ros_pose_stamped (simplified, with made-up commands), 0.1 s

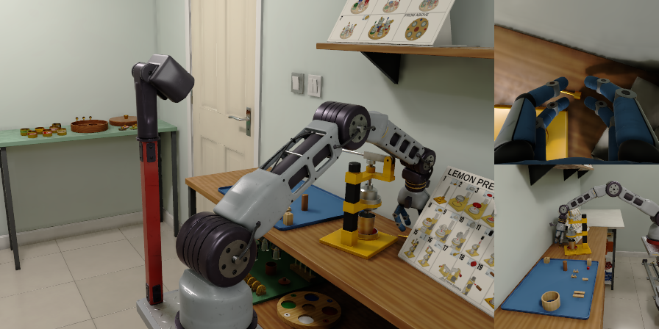R 1072 159 863, 23 16 -96, 32 -94 -8, 23, tips 18 -20 146, 18 20 147, -18 20 147, -18 -20 147. Base. Camera -96 -810 1449, 48 83 -26, 87 -50 1
pose: {position: {x: 1.0722, y: 0.1589, z: 0.8631}, orientation: {x: -0.978, y: -0.155, z: -0.126, w: 0.063}}
gripper: {position: 0.0233}
thumb: {thumb_x: 0.0181, thumb_y: -0.0197, thumb_z: 0.1463}
index: {index_x: 0.0184, index_y: 0.0196, index_z: 0.1468}
middle: {middle_x: -0.0184, middle_y: 0.0199, middle_z: 0.1469}
ring: {ring_x: -0.0184, ring_y: -0.0200, ring_z: 0.1466}
base: {forward: 0.0000, left: 0.0000, turn_left: 0.000}

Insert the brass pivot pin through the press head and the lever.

pose: {position: {x: 1.0692, y: 0.1593, z: 0.8626}, orientation: {x: -0.965, y: -0.231, z: -0.114, w: 0.051}}
gripper: {position: 0.0230}
thumb: {thumb_x: 0.0181, thumb_y: -0.0198, thumb_z: 0.1463}
index: {index_x: 0.0184, index_y: 0.0197, index_z: 0.1467}
middle: {middle_x: -0.0184, middle_y: 0.0201, middle_z: 0.1468}
ring: {ring_x: -0.0184, ring_y: -0.0204, ring_z: 0.1468}
base: {forward: 0.0000, left: -0.0002, turn_left: 0.000}
